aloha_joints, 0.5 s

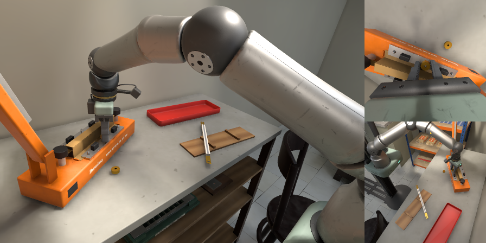R joints -37 60 -41 66 38 67 117, 671 190 83, 0 0 -100, -86 51 0, 28. Torso joints 546. Base. Camera 107 484 465, 59 -67 -45, -70 -71 13
[-0.651, 1.047, -0.718, 1.155, 0.672, 1.167, 2.040, 0.26, 0.546, 0.000, 0.000, 0.000]

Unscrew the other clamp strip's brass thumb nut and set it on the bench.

[-0.673, 1.065, -0.769, 1.156, 0.721, 1.182, 2.299, 0.26, 0.546, 0.000, 0.000, 0.000]
